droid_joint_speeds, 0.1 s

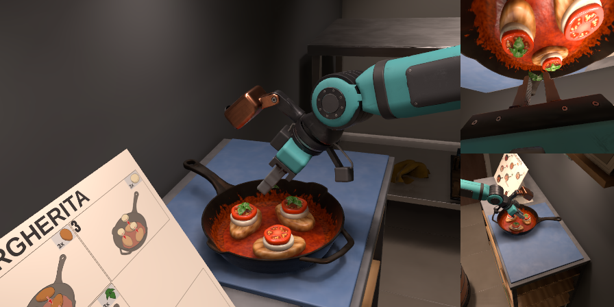R joints -7 -1 109 10 34 -17, 765 104 104, 59 17 -79, -29 96 -1, 24. Camera 294 636 518, 66 -61 -44, -71 -70 -8

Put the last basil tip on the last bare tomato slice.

[-0.20, -0.17, 0.21, 0.09, -0.04, -0.07, 0.82]
